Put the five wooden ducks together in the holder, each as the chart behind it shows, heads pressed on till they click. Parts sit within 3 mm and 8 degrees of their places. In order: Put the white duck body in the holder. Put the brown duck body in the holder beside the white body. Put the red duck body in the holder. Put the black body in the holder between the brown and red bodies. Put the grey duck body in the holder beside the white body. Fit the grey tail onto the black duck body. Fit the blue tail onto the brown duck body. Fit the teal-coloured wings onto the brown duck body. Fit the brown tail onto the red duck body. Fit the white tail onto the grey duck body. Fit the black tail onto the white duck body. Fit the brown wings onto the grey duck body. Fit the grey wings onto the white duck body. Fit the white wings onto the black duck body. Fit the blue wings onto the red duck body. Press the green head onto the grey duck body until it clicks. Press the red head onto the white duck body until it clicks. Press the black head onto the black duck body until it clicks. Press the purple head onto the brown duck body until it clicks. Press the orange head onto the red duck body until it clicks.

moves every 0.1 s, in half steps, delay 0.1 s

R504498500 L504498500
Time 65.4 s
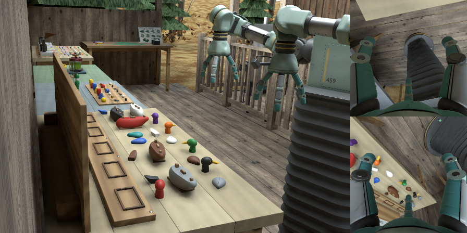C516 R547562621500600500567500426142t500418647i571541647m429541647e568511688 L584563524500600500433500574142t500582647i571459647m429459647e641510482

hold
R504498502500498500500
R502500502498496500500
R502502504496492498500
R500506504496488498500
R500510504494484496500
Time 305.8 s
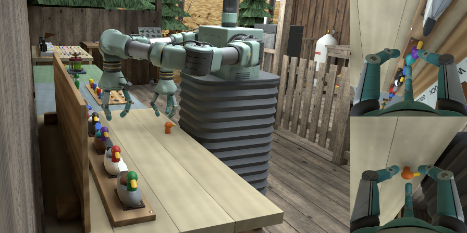C516 R496605625500600501597500526047t500468647i527516647m473516647e450540676 L454585550500600504471504404044t500530647i526485646m475486646e522534530

L648478507496500500500
L642480506496500500500
L628482506
L608486504498500498500
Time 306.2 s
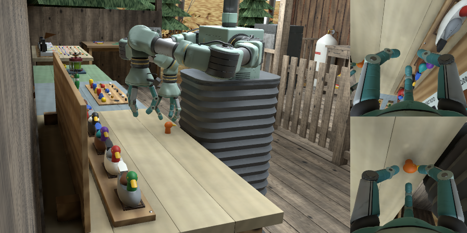C516 R498607620500600501597500526047t500468647i527516647m473516647e451542672 L474581550499600502471501404044t500530647i526485646m475486646e540533520

L574490503498500498500
hold
hold
hold
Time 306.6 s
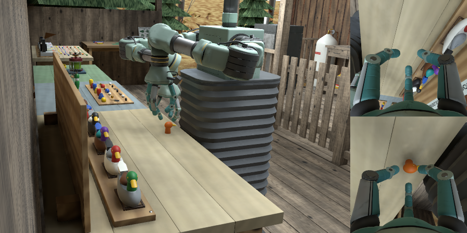C516 R498607620500600500597500526047t500468647i527516647m473516647e451542672 L491580550500600500471500404044t500530647i526485646m475486646e551533516

hold
hold
hold
hold
L500496506
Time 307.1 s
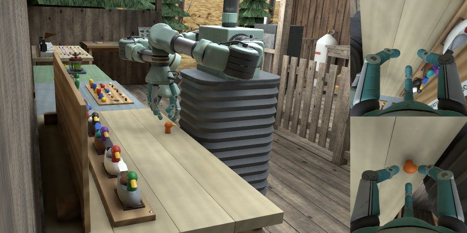C516 R498607621500600500597500526047t500468647i527516647m473516647e451542672 L491579550500600500471500404044t500530647i526485646m475486646e551532516

R500498504
hold
hold
hold
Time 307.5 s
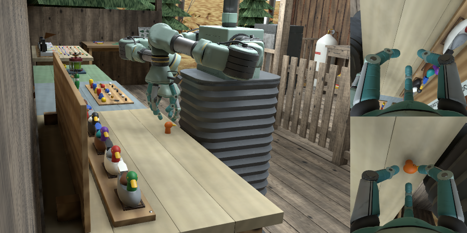C516 R498607621500600500597500526047t500468647i527516647m473516647e451542672 L491579550500600500471500404044t500530647i526485646m475486646e551532516

hold
R504516504
R504536506
R504554506
R504560504
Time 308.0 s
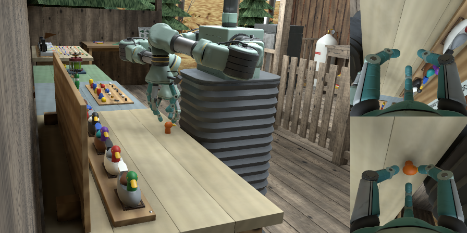C516 R498610621500600500597500526047t500468647i527516647m473516647e451543672 L491579550500600500471500404044t500530647i526485646m475486646e551532516

R502552502
R502542502
R502524504
R502512504
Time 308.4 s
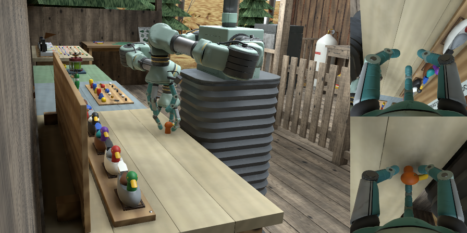C516 R498618621500600500597500526047t500468647i527516647m473516647e452549673 L491579550500600500471500404044t500530647i526485646m475486646e551532516

hold
Rt500504500i496498500m504498500
Rt500505500
Rt500505500i496498500m505498500
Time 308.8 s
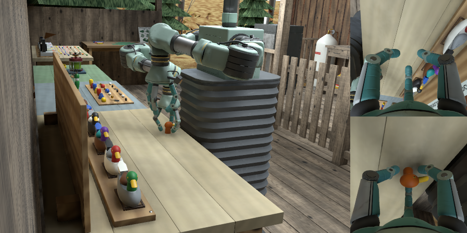C516 R498619621500600500597500526044t500470647i526515647m474515647e452551673 L491579550500600500471500404044t500530647i526485646m475486646e551532516

Rt500505500i496497500m505497500
Rt500505500i496497500m504497500
Rt500505500i496498500m504497500
Rt500505500i496498500m505497500
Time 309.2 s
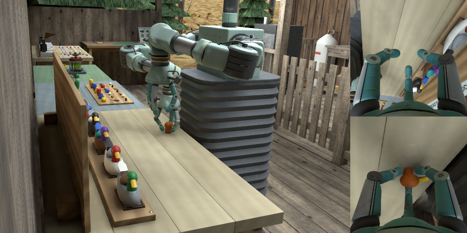C516 R498619621500600500597500526032t500477647i521512647m479512647e452551673 L491579550500600500471500404044t500530647i526485646m475486646e551532516

Rt500505500i496498500
Rt500505500i496498500m505497500
Rt500505500i496497500m505497500
Rt500505500i496497500m505497500
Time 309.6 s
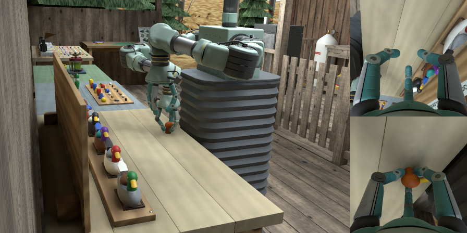C516 R498619621500600500597500526021t500483647i517510647m484509647e452551673 L491579550500600500471500404044t500530647i526485646m475486646e551532516

Rt500502499i497499499m503499499
Rt500505497i492496496m508496495
Rt500509495i487493493m513493492
Rt500511494i486492492m514492491
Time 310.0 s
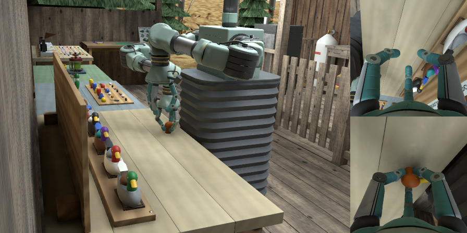C516 R498619621500600500597500526018t500484646i516509647m485508647e452551673 L491579550500600500471500404044t500530647i526485646m475486646e551532516

Rt500510495m513492492
hold
hold
R502488502t500506497i491495495m509495495
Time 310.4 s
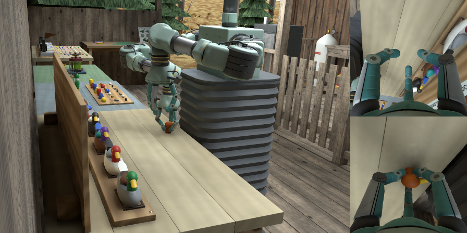C516 R498619621500600500597500526017t500485646i515509646m486508646e452551673 L491579550500600500471500404044t500530647i526485646m475486646e551532516

R500478502
R496468502i492495496m510495496
R490464504500506500500t500507497
R474460510500514500500
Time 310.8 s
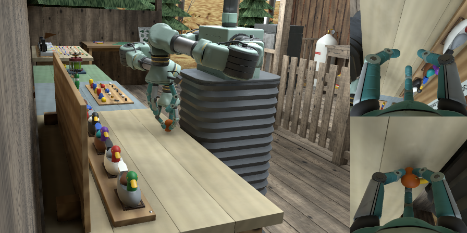C516 R498617621500600500597500526017t500484646i515509646m485508646e452549673 L491579550500600500471500404044t500530647i526485646m475486646e551532516

R456458513500528500500
R424454519500546500500
R396454524500562500500
R369454530500576500500
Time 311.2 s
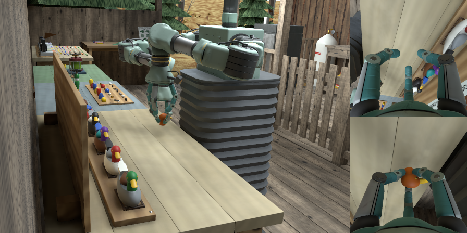C516 R490610623500600500600500510018t500484646i515509646m486508647e450545678 L491579550500600500471500404044t500530647i526485646m475486646e551532516

R353458531500586500500
R345460533500590500500
R343462535500594500500
R343462535500594500500
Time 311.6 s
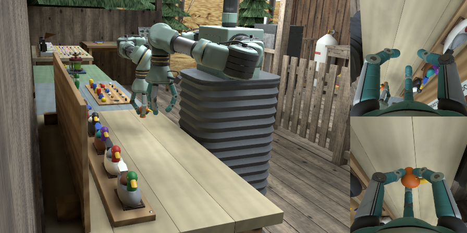C516 R467604627501600500593500465018t500484646i515509646m486508647e446542692 L491579550500600500471500404044t500530647i526485646m475486646e551532516

R343462535500594500500
R341462535500594500500
R341462535500594502500
R343464535500592502500
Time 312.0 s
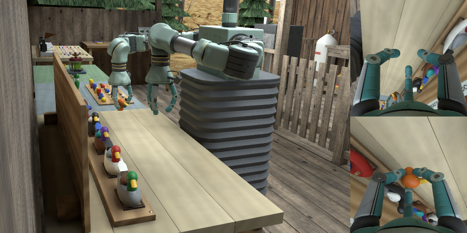C516 R442598632501600500564499423017t500484646i515509646m486508647e445539702 L491579550500600500471500404044t500530647i526485646m475486646e551532516

R349468533500588502500i491494495m511495494
R367478530500580502500i492494496m510495495
R390488526500566502500t500508497i490493495m511494494
R422502521500548502500t500509496i489493494m512494493
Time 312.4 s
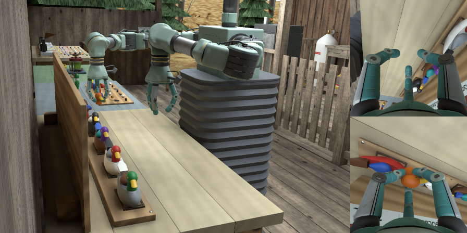C516 R418594637501600500521500402017t500484646i516508646m486508646e445536703 L491579550500600500471500404044t500530647i526485646m475486646e551532516

R448510515500532502500t500507497i491495496m509495495
R470518509500520502500
R484522506
R494518504
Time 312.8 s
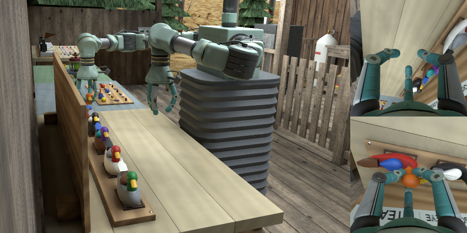C516 R409596640501600500502500400017t500484646i516509646m486508646e445537701 L491579550500600500471500404044t500530647i526485646m475486646e551532516

hold
hold
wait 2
R502506500t500513494i484490491m517491491
R502514496500498500500t500521488i474485482m526486482
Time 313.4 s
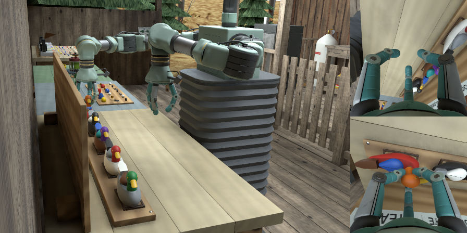C516 R409598640500600500501500400018t500484646i516509646m486508646e445539701 L491579550500600500471500404044t500530647i526485646m475486646e551532516

R502520496t500524486i471483479m529484478
R502518498
R502516502
R502514502
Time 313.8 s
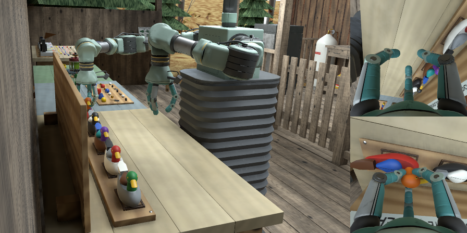C516 R409600639500600500502500400016t500485646i515508646m487508646e445540700 L491579550500600500471500404044t500530647i526485646m475486646e551532516

R502512504
R502512502t500524485i470482476m530482476
Rt500527482i467480472m533481472
Rt500530479i464479467m536479467
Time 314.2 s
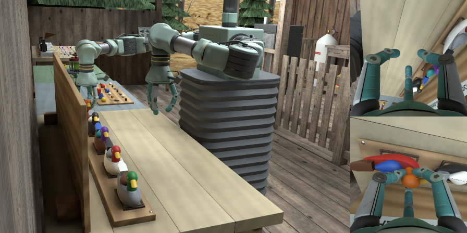C516 R409602639500600500502500400015t500485646i515508646m487508646e445541700 L491579550500600500471500404044t500530647i526485646m475486646e551532516

R502504502t500531478i463478466m538479465
hold
hold
R502512502
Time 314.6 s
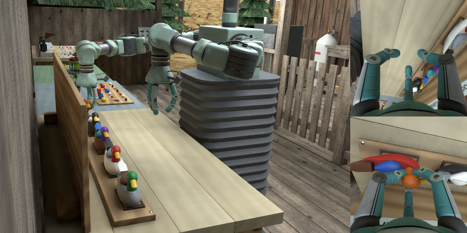C516 R409603639500600500502500400015t500486645i514509645m487508646e445542699 L491579550500600500471500404044t500530647i526485646m475486646e551532516

R502520502
R502528502
R502532502
R502530502
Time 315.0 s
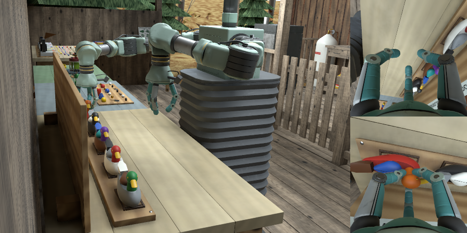C516 R409604639500600500502500400015t500486645i514509645m487508646e445543699 L491579550500600500471500404044t500530647i526485646m475486646e551532516

R502530502
hold
R502528502
R502518502
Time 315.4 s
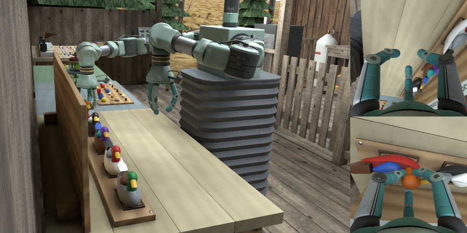C516 R409605639500600499502499400015t500486645i515508645m487508645e446543699 L491579550500600500471500404044t500530647i526485646m475486646e551532516

R502508502
R502498502
R502490502
hold
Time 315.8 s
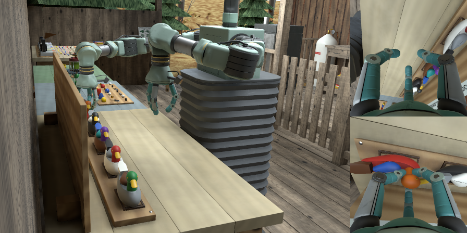C516 R408604639500600500502500400015t500486645i515508645m487507645e446543699 L491579550500600500471500404044t500530647i526485646m475486646e551533516

R504490502
R504492502500500500500t500529481i465480470m536480469
Rt500524485i470483477m530483476
Rt500522487i472484479m529484478
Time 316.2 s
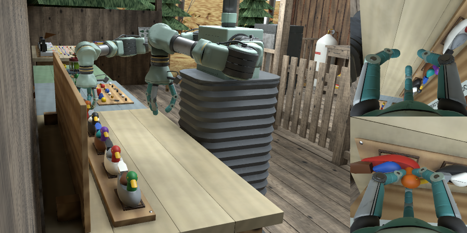C516 R408604639501600500502500400015t500486645i514508645m487508645e445542699 L491579550500600500471500404044t500530647i526485646m475486646e551532516

hold
R502496502i472483479
hold
R502500502
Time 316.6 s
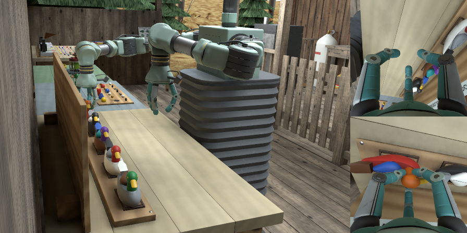C516 R408604639501600500502500400015t500485645i515508645m487508646e445542699 L491579550500600500471500404044t500530647i526485646m475486646e551532516

Rt500512494i485491491m516491491
Rt500501500i499500500m501500500
R504496502t500499500i501501500m499501500
R504494502t500498500i502501500m498501500
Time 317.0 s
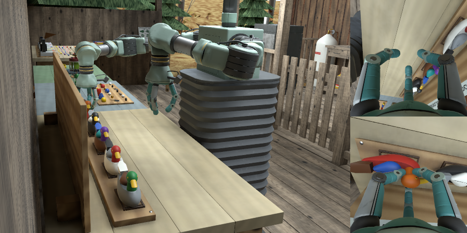C516 R408604639501600500502500400018t500484646i516509646m485508646e445542699 L491579550500600500471500404044t500530647i526485646m475486646e551532516

R502490504t500497499i502501499m498501499
R502488504t500492500i507504500m493504500
R502480504t500488500i510506500m490506500
R502472502t500490501i510506501
